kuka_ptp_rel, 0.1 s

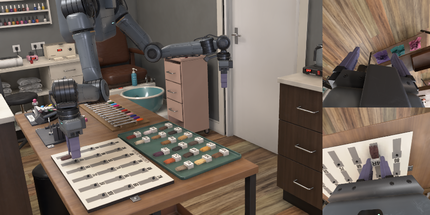R joints 8 3 89 107 -23 -112 -105, 114 -639 44, 0 0 -100, -61 79 0, 25. L joints 34 -3 -7 67 5 -101 2, 613 183 55, 0 0 -100, 0 -100 0, 94. Torso joints 545. Base. Camera 573 -1651 511, -15 94 -30, 99 14 -7

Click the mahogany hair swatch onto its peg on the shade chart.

R: PTP_REL {A1 -0.08, A2 0.00, A3 0.02, A4 -0.19, A5 -0.02, A6 0.21, A7 0.03}
R: GRIP(0.9)
